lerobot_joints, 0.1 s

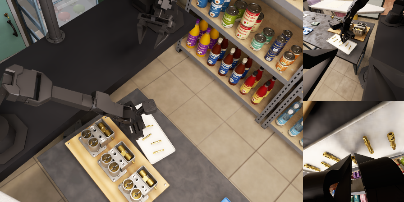R joints 48 31 94 13 25 -25, 413 -43 842, 26 44 -86, -88 47 -3, 7. L joints 56 -26 133 25 21 131, 240 144 1050, 32 -75 -58, -94 -20 -26, 66. Camera 719 -454 1914, -29 42 -86, 73 68 8
{"right_j1.pos": 48.4, "right_j2.pos": 30.6, "right_j3.pos": 94.2, "right_j4.pos": 13.2, "right_j5.pos": 25.3, "right_j6.pos": -24.8, "right_grip.pos": 10, "left_j1.pos": 56.2, "left_j2.pos": -26.2, "left_j3.pos": 133.2, "left_j4.pos": 25.4, "left_j5.pos": 20.8, "left_j6.pos": 130.9, "left_grip.pos": 100}

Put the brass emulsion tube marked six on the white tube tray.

{"right_j1.pos": 48.4, "right_j2.pos": 30.8, "right_j3.pos": 94.4, "right_j4.pos": 13.5, "right_j5.pos": 24.8, "right_j6.pos": -25.1, "right_grip.pos": 0, "left_j1.pos": 56.2, "left_j2.pos": -26.2, "left_j3.pos": 133.2, "left_j4.pos": 25.4, "left_j5.pos": 20.8, "left_j6.pos": 130.9, "left_grip.pos": 100}
